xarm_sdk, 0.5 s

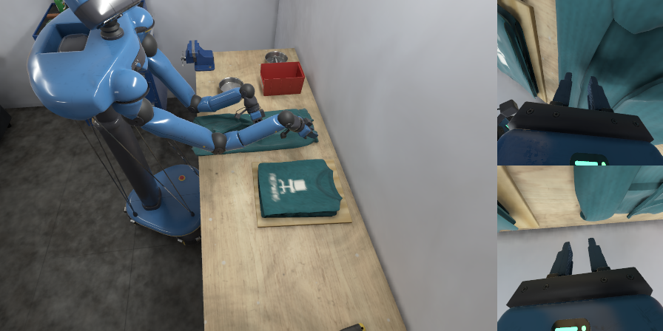R 824 -164 991, 73 17 -67, -22 98 0, 32. L 590 -76 927, 28 -48 -83, 2 87 -50, 32. Base. Camera 349 -1022 1991, 11 57 -81, 99 -15 3
right.set_servo_cartesian([823.8, -164.3, 991.3, 179.6, 48.2, -167.5])
right.set_gripper_position(288)
left.set_servo_cartesian([590.3, -76.1, 926.8, -149.0, 14.5, -172.8])
left.set_gripper_position(289)
base.move(0.0, 0.0, 0.0)

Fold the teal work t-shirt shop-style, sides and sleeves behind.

right.set_servo_cartesian([823.9, -164.4, 991.4, 179.7, 48.2, -167.4])
left.set_servo_cartesian([590.2, -82.1, 911.0, -149.0, 14.6, -172.8])
base.move(0.1, 0.0, 0.0)
